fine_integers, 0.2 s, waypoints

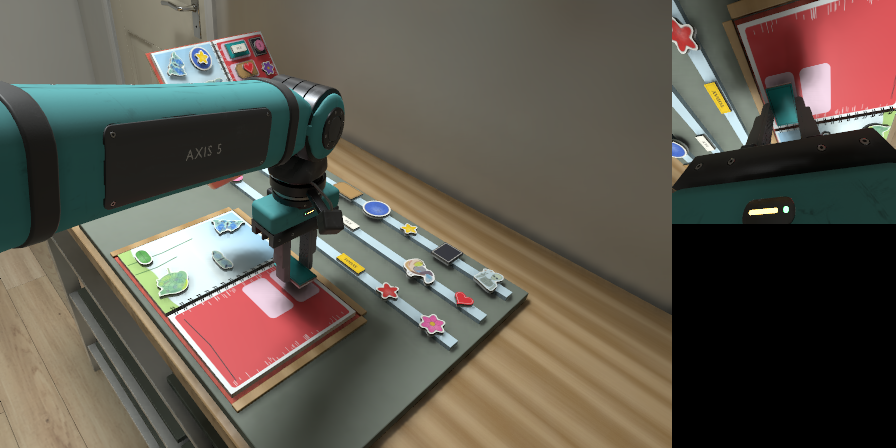R 697 145 57, 0 0 -100, -100 8 0, 31. Camera 345 -199 492, 64 50 -59, 66 -74 9
69738,14534,5684,21276,-23090,48,3071

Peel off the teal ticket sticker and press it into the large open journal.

69722,14528,5675,21266,-23089,11,0
